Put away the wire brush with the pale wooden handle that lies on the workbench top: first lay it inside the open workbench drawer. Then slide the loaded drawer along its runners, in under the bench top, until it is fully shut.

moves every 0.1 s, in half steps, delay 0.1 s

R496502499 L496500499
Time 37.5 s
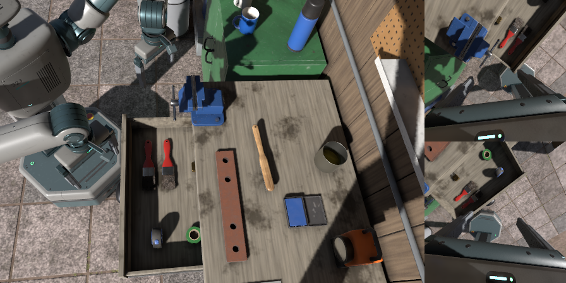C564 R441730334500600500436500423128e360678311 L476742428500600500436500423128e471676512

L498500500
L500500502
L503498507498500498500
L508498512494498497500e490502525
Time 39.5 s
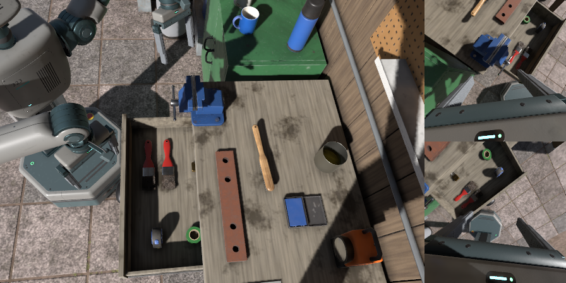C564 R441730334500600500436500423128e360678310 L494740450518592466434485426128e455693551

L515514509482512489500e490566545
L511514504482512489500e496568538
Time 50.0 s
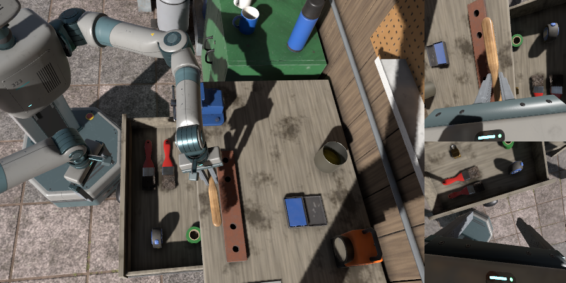C564 R434774339510599499468502405128e355696296 L525774340532594487406531488021e492716434

R483614513497472491500 L383512411500504500500e453494421
R488614512497474491500 L389524414498504500500
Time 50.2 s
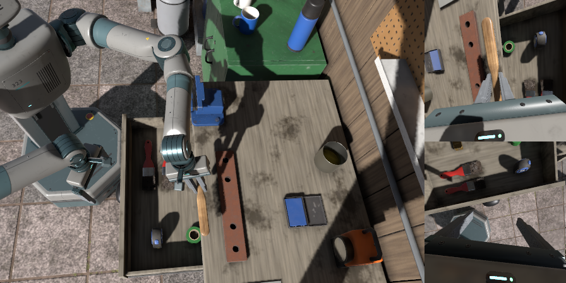C564 R433783340512599499476502403128e355700294 L516774333532594486406531489021e488715428

R492616511497474493500 L401552424498504500500
R497616508499474494500 L417582437
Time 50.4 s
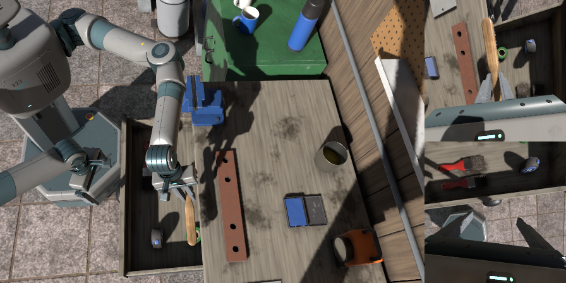C564 R432795341515599499486501401128e357708291 L505777324532594486405531490021e482716418

R501616508499472494500 L444612458
R505612505499472492500e518568487 L468632476500502500500e497564471
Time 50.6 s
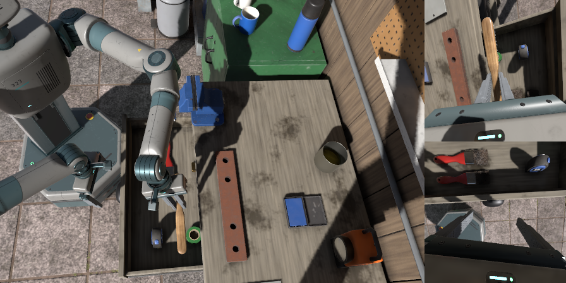C564 R432802342516599500492501400128e358711290 L500783320532594486405531490021e481718416

R507602505497474491500e520558491 L485640491e505568483
R508588503497480493500 L494642499e508572489
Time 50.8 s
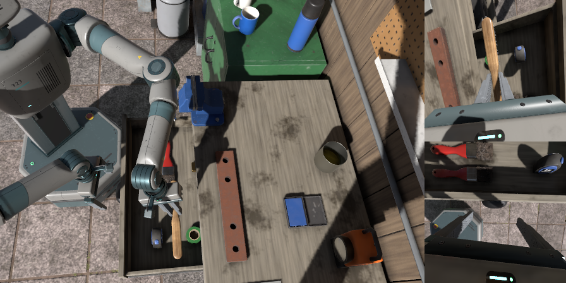C564 R432812342518598501500501400128e360718288 L498794318532594486405531491021e481724413

R506566503499484496500 L496636499e506574489
R504544501501490496500 L498624500e504570490
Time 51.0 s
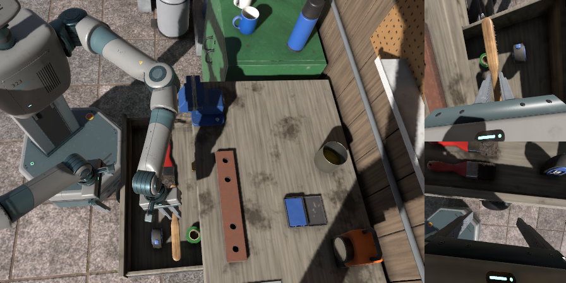C564 R433819343520598501506500400128e361722288 L498806318532594486405531491021e481730412

R502524500 L496598499e501556492
L496572501e501538496
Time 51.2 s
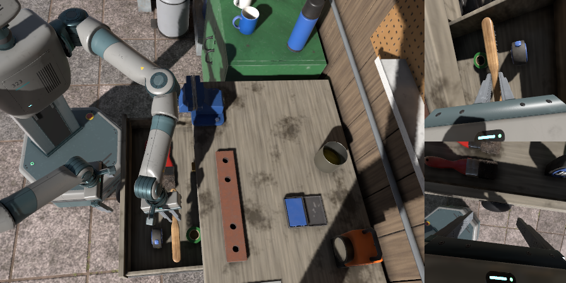C564 R434822343520598502509500400128e362725288 L498817318532594486405531491021e482736411

L498550502
L498534500
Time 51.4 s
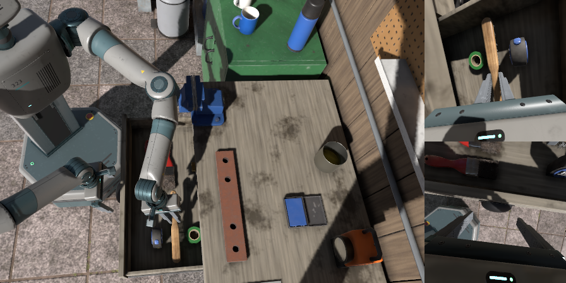C564 R434823343521598502509500400128e362726287 L497823318532594486405531491021e481740410

L498520500
hold
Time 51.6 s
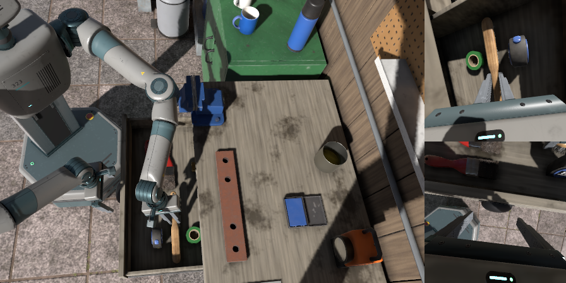C564 R434823343521598502509500400128e362726287 L497826318532594485405531491021e481742410

hold
hold
hold
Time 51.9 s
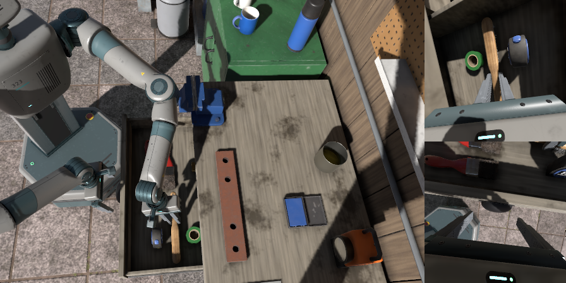C564 R434823343521598502509500400128e362726287 L497826318532594485405531491021e481743410

hold
R496502499
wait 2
L498502500500500500523
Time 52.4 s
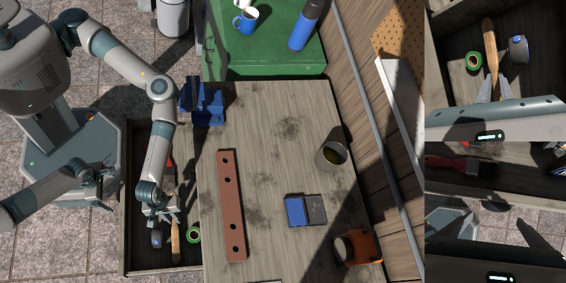C564 R434823343521598502509500400128e362726287 L497826318532594485405531491021e481743410

hold
hold
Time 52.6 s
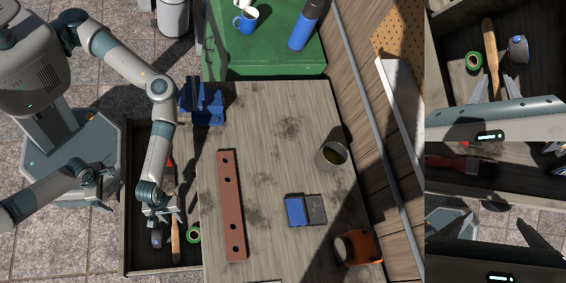C564 R434823343521598502509500400128e362726287 L497826318532594485405531491044e481743410

L498500500
L496494501
L494484501
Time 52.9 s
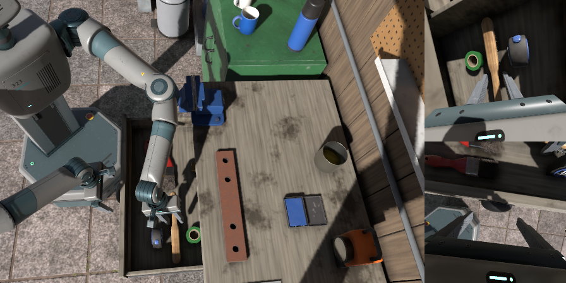C564 R434823343521598502509500400128e362726287 L497826318532594485405531491044e481743410

L486462500
L478436498
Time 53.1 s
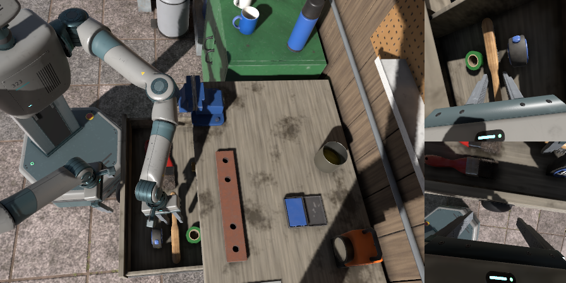C564 R434823343521598502509500400128e362726287 L497825318532594485405531491044e482742410

L468408499
L462388499e493424503
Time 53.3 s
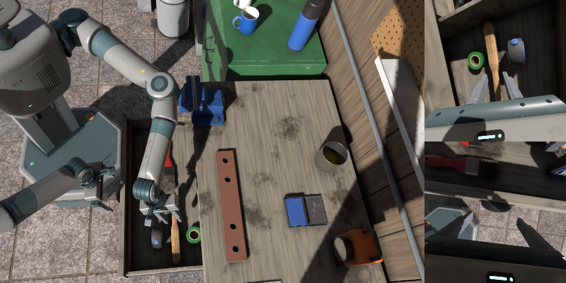C564 R434823343521598502509500400128e362726287 L495819318532594485405531491044e482740410

L460378507
L462374518
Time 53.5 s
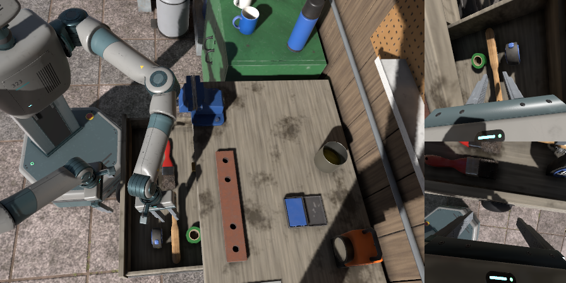C564 R434823343521598502509500400128e362726287 L492810318532594485405531491044e481735411

L464374530
L467376539e502416533
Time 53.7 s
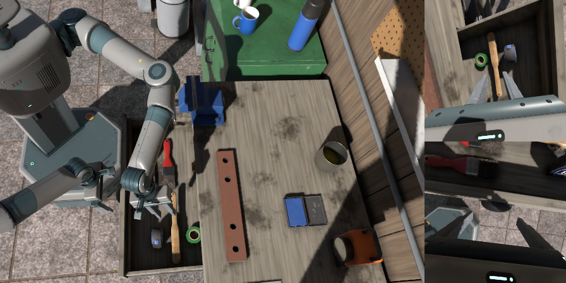C564 R434823343521598502509500400128e362726287 L489799320532594485405531491044e481727412

L468376543
L468378545
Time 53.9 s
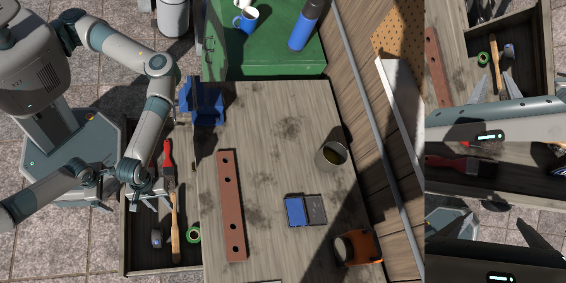C564 R434823343521598502509500400128e362726287 L487788323532594485405531491044e482721415

L468382543
L473390540
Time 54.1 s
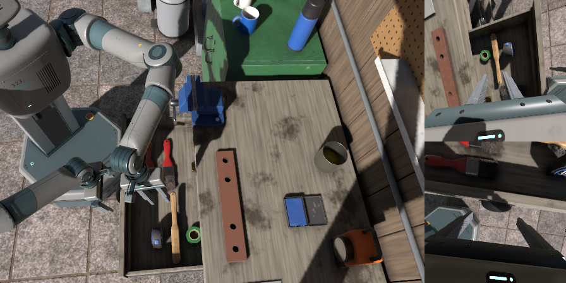C564 R434823343521598502509500400128e362726287 L484778327532593485405531491044e482714418

L476410532e490440525
L482434523
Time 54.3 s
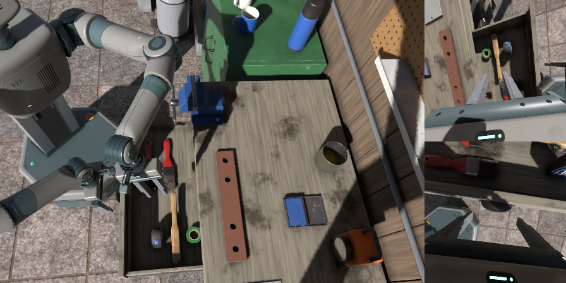C564 R434823343521598502509500400128e362726287 L482769330532594485405531491044e482709421

L487460514
hold
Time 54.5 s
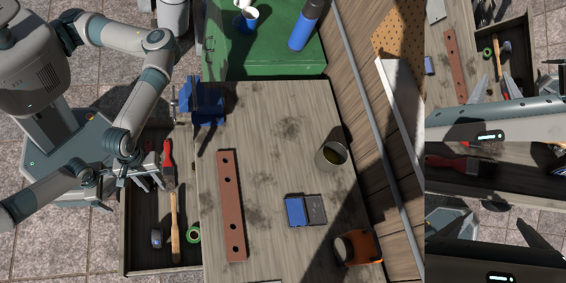C564 R434823343521598502509500400128e362726287 L481763332532594485405531491044e481704424

hold
hold
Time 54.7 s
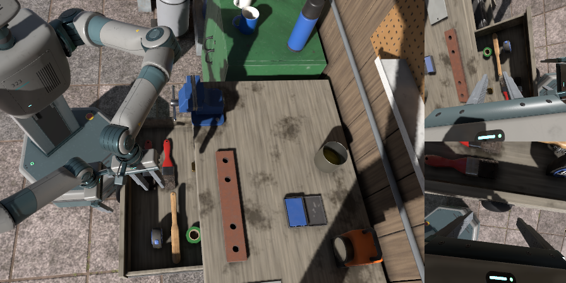C564 R434823343521598502509500400128e362726287 L480762333532594485405531491044e481703424

R508502501
R520502501 L496500501
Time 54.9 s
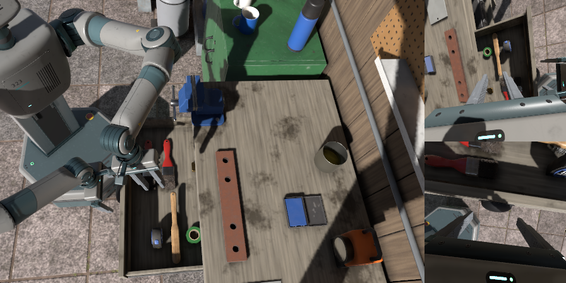C564 R434823343521598502509500400128e362726287 L481762333532594485405531491044e481703424

R536502504
R546500504
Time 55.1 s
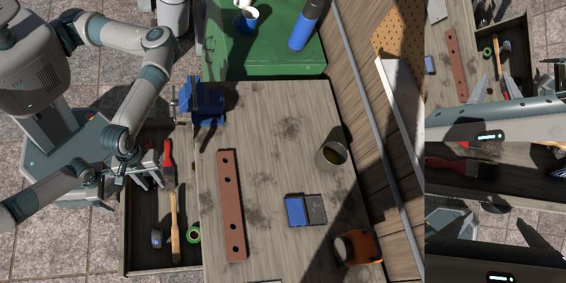C564 R436823343521598502509500400128e363727288 L480762333532594485405531491044e481703424

R558500506499500494500
R572500506500500486500
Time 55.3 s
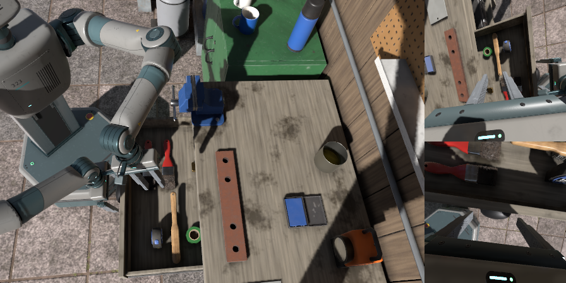C564 R440823343521598502509500400128e366727289 L480762333532594485405531491044e481703424

R594502510502500476500
R632500512504500462500 L498502498
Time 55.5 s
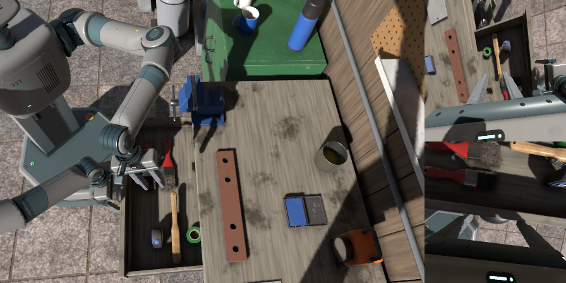C564 R443823344523597502510500400128e368727290 L480761333532594485405531491044e481703424

R658500513503500456500e540538515
R670500517504500452500e545542520
